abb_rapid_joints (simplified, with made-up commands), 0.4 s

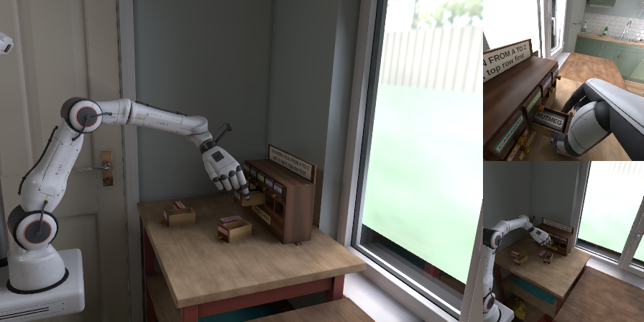R joints -16 20 85 -70 81 109, 741 18 136, 47 -1 -89, -2 -100 0, 29, tips 22 32 176, 22 101 178, 9 64 89, -15 61 79, -31 59 72. Torso joints 375. Base. Camera 192 -1229 600, 39 89 -25, 92 -39 3
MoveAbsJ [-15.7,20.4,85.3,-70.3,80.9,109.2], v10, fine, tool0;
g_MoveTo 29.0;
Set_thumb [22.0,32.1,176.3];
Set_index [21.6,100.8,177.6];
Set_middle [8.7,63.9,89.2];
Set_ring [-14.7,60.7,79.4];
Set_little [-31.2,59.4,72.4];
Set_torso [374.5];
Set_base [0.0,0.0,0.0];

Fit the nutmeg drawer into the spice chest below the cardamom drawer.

MoveAbsJ [-15.4,22.0,83.2,-70.2,81.0,108.6], v30, fine, tool0;
g_MoveTo 13.5;
Set_thumb [25.4,60.0,169.3];
Set_index [25.0,74.9,170.7];
Set_middle [8.8,64.0,89.2];
Set_ring [-14.2,60.5,79.3];
Set_little [-30.2,58.7,72.4];
